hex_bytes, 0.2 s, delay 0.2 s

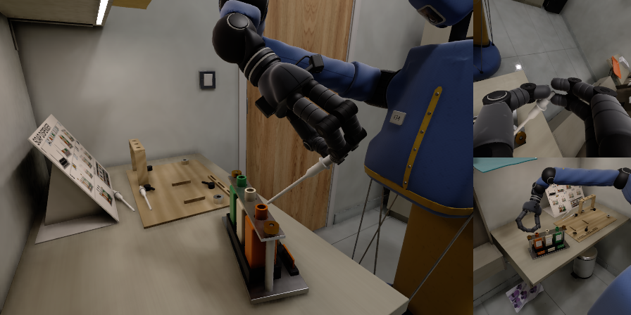R 164 116 363, 64 65 -41, -6 -49 -87, 0, tips 0 -14 158, 15 7 159, -15 8 161. Base. Camera 401, 0 31 95, 100 0 0

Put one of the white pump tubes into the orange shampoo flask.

7AB83780279A796897FF3800800800800800800800800800800800800
